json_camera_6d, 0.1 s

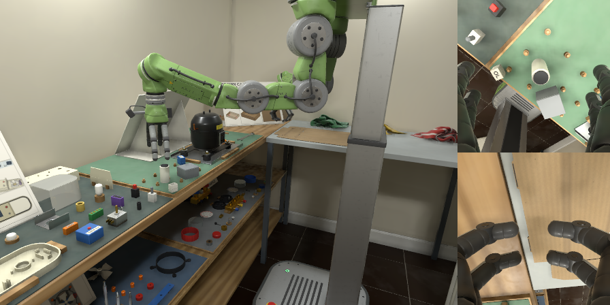R 314 -184 1886, -4 97 26, 85 17 -50, 28, tips 18 -22 130, 18 22 130, -18 22 131, -18 -22 131. L -231 -11 1021, -3 95 32, -34 -31 89, 126, tips 18 74 147, 18 -74 146, -18 -74 146, -18 74 147. Base. Camera 1248, 2 -96 -29
{"right": {"position": [0.314, -0.184, 1.886], "rotation": [0.525, -0.198, 0.828, 0.850, 0.171, -0.498], "gripper": 0.028, "thumb": [0.018, -0.022, 0.130], "index": [0.018, 0.022, 0.130], "middle": [-0.018, 0.022, 0.131], "ring": [-0.018, -0.022, 0.131]}, "left": {"position": [-0.231, -0.011, 1.021], "rotation": [-0.939, 0.084, -0.334, -0.343, -0.305, 0.888], "gripper": 0.126, "thumb": [0.018, 0.074, 0.147], "index": [0.018, -0.074, 0.146], "middle": [-0.018, -0.074, 0.146], "ring": [-0.018, 0.074, 0.147]}, "base": [0.000, 0.000, 0.000]}

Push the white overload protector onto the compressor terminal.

{"right": {"position": [0.313, -0.185, 1.885], "rotation": [0.525, -0.202, 0.827, 0.850, 0.171, -0.498], "gripper": 0.028, "thumb": [0.019, -0.022, 0.130], "index": [0.018, 0.022, 0.131], "middle": [-0.018, 0.022, 0.131], "ring": [-0.018, -0.022, 0.131]}, "left": {"position": [-0.232, -0.010, 1.020], "rotation": [-0.939, 0.086, -0.333, -0.343, -0.306, 0.888], "gripper": 0.126, "thumb": [0.018, 0.074, 0.147], "index": [0.018, -0.074, 0.146], "middle": [-0.018, -0.073, 0.146], "ring": [-0.018, 0.074, 0.146]}, "base": [-0.015, -0.033, -0.002]}
